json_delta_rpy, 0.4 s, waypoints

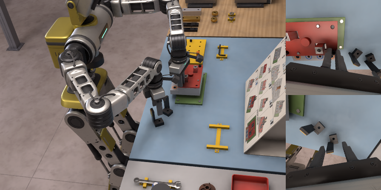R 355 -195 970, 0 0 -100, 51 -86 0, 50. L 427 -30 969, 0 0 -100, -25 -97 0, 12. Base. Camera 670 -1291 2017, -24 72 -65, 97 22 -12

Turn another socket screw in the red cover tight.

{"right": {"position": {"x": 0.0, "y": 0.3, "z": 0.6}}, "left": {"position": {"x": 0.2, "y": -0.1, "z": 1.0}, "rotation": {"roll": 0.3, "pitch": 0.2, "yaw": -45.3}, "grip": 0.00}}
